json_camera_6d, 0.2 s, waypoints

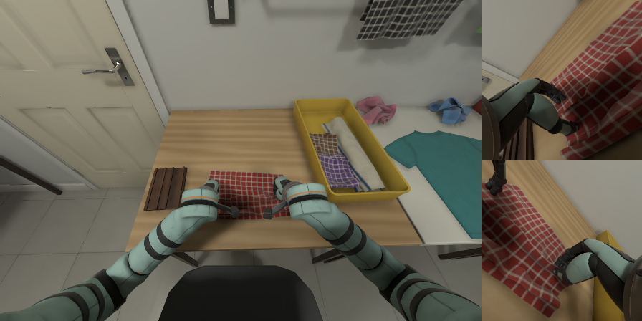R 118 112 555, 0 59 80, -7 -80 59, 0, tips 14 37 102, 18 47 105, 4 47 104. L -85 124 579, 0 59 81, 7 81 -58, 47, tips 12 -9 105, 18 -67 106, 3 -69 105. Base. Head 0 46. Camera 552, 0 -59 -80
{"right": {"position": [0.118, 0.112, 0.555], "rotation": [-0.997, 0.059, -0.041, -0.072, -0.803, 0.592], "gripper": 0.000, "thumb": [0.014, 0.037, 0.102], "index": [0.018, 0.047, 0.105], "middle": [0.004, 0.047, 0.104]}, "left": {"position": [-0.085, 0.124, 0.579], "rotation": [0.997, -0.057, 0.047, 0.074, 0.808, -0.584], "gripper": 0.047, "thumb": [0.012, -0.009, 0.105], "index": [0.018, -0.067, 0.106], "middle": [0.003, -0.069, 0.105]}, "base": [0.000, 0.000, 0.000], "head": [-0.001, 0.799]}

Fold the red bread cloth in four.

{"right": {"position": [0.118, 0.112, 0.556], "rotation": [-0.997, 0.059, -0.041, -0.072, -0.802, 0.593], "gripper": 0.000, "thumb": [0.017, 0.063, 0.087], "index": [0.016, 0.026, 0.094], "middle": [0.004, 0.037, 0.099]}, "left": {"position": [-0.085, 0.125, 0.582], "rotation": [0.997, -0.057, 0.048, 0.074, 0.810, -0.582], "gripper": 0.007, "thumb": [0.015, -0.038, 0.098], "index": [0.017, -0.051, 0.102], "middle": [0.003, -0.059, 0.103]}, "base": [0.000, 0.000, 0.000], "head": [-0.001, 0.799]}
